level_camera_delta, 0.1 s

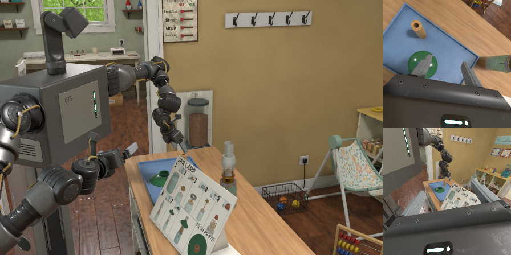R -233 471 1092, 24 7 97, 93 -31 -20, 110. L -60 724 1709, 39 87 31, 63 0 -78, 72. Camera 1712, 0 34 94, 100 1 0

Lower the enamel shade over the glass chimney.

R500500500500500500500 L449532517501485500500
